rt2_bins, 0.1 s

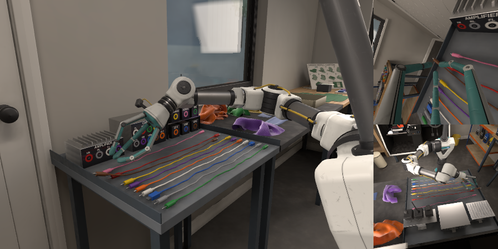R 706 136 74, 18 79 -59, -9 -58 -81, 21, tips 0 -17 200, 14 8 199, -14 8 199. Base. Camera 88 522 357, 64 -72 -26, -75 -66 0

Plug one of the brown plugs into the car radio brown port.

0 128 128 128 130 128 128 224 128 128 128 128 128 128 128 128 128 128 128 128
